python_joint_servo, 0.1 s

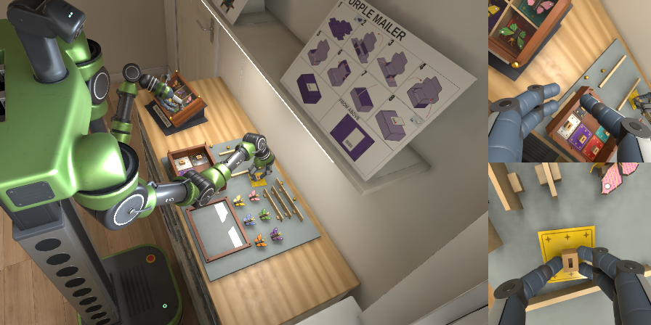R joints -28 41 49 -23 -64 -136, 678 61 834, -9 1 -100, -98 18 9, 15, tips 0 -16 146, 12 17 147, -12 17 147. L joints 53 -2 138 67 -104 112, 412 402 1033, 50 0 -87, 61 -71 35, 24, tips 0 21 146, 12 -20 147, -12 -20 147. Torso joints 613. Base. Camera 108 -701 1982, 36 56 -75, 90 -42 11
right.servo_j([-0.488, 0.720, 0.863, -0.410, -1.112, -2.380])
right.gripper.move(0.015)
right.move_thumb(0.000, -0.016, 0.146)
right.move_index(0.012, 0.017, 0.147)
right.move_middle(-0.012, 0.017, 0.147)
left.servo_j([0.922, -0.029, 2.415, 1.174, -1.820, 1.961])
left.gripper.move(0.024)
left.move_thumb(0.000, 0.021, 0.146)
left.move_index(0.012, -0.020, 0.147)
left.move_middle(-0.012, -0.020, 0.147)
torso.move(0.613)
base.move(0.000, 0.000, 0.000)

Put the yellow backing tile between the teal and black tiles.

right.servo_j([-0.488, 0.719, 0.860, -0.408, -1.113, -2.381])
right.gripper.move(0.000)
right.move_thumb(0.000, -0.006, 0.141)
right.move_index(0.012, 0.006, 0.143)
right.move_middle(-0.012, 0.006, 0.143)
left.move_thumb(0.000, 0.021, 0.145)
left.move_index(0.012, -0.021, 0.147)
